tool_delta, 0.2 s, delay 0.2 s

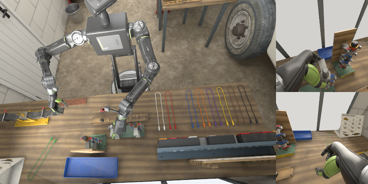R -643 959 319, 37 90 -24, -53 -1 -85, 27, tips 15 17 124, 15 76 125, 6 44 74, -10 40 66, -21 39 60. L -263 952 162, -52 85 -3, -5 0 100, 50, tips 14 -5 125, 15 -94 127, 6 -45 62, -10 -43 56, -22 -42 51. Base. Camera 1167, -10 91 41, 99 11 0

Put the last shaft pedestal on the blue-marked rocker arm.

R500500500500500500501t500500500i500500500m500500501r500500500l501500500 L494500509500500500501t501501500i500498500m500500500r500500500l501500500 B500500500
